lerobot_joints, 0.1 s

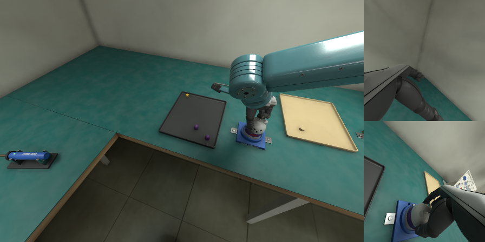R joints 130 22 -121 106 81 -97 126, 535 -195 57, -13 -15 -98, 63 -78 4, 31, tips 7 14 123, 19 75 125, 6 45 63. L joints 153 42 -84 117 74 -98 144, 529 153 432, 69 -45 -56, -57 -82 -4, 96, tips 15 12 123, 21 -106 124, 4 -106 125. Torso joints 159. Base. Camera 213 9 408, 66 7 -75, 10 -99 0
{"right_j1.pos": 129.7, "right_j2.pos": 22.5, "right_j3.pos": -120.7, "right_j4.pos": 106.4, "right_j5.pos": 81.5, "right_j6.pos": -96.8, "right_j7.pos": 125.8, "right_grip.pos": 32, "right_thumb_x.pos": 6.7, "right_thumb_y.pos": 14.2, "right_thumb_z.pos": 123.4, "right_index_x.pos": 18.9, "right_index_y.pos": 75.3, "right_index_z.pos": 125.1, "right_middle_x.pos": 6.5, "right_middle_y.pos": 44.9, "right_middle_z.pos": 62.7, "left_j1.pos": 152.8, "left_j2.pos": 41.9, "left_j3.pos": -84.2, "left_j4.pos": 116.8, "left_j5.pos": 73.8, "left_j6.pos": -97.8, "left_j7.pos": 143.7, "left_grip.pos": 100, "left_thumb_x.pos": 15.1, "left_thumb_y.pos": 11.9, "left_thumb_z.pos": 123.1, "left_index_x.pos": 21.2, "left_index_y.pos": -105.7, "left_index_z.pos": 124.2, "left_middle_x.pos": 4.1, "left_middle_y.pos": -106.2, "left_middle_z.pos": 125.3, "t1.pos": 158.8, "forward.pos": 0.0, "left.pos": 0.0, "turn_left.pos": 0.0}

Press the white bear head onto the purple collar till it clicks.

{"right_j1.pos": 130.0, "right_j2.pos": 22.9, "right_j3.pos": -120.4, "right_j4.pos": 106.7, "right_j5.pos": 82.1, "right_j6.pos": -97.0, "right_j7.pos": 125.3, "right_grip.pos": 19, "right_thumb_x.pos": 7.3, "right_thumb_y.pos": 13.5, "right_thumb_z.pos": 123.5, "right_index_x.pos": 18.9, "right_index_y.pos": 75.3, "right_index_z.pos": 125.1, "right_middle_x.pos": 6.4, "right_middle_y.pos": 44.9, "right_middle_z.pos": 63.1, "left_j1.pos": 153.0, "left_j2.pos": 41.8, "left_j3.pos": -84.1, "left_j4.pos": 116.7, "left_j5.pos": 73.9, "left_j6.pos": -98.0, "left_j7.pos": 143.6, "left_grip.pos": 100, "left_thumb_x.pos": 15.1, "left_thumb_y.pos": 11.9, "left_thumb_z.pos": 123.1, "left_index_x.pos": 21.2, "left_index_y.pos": -105.7, "left_index_z.pos": 124.2, "left_middle_x.pos": 4.1, "left_middle_y.pos": -106.2, "left_middle_z.pos": 125.3, "t1.pos": 158.1, "forward.pos": 0.0, "left.pos": 0.0, "turn_left.pos": 0.0}
